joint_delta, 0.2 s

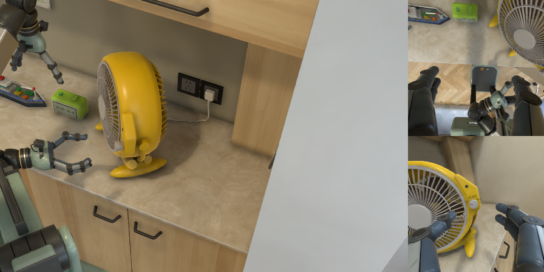R joints -52 72 22 -85 -105 -153, 452 -35 235, 59 -80 0, -80 -59 -15, 71, tips 0 -45 145, 12 43 147, -12 43 147. L joints 0 115 145 0 -115 90, 562 170 371, 0 0 -100, 0 -100 0, 126, tips 0 75 145, 12 -74 147, -12 -74 147. Torso joints 715. Camera -324 -633 1353, 65 20 -74, 37 -93 7

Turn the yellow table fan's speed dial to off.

done
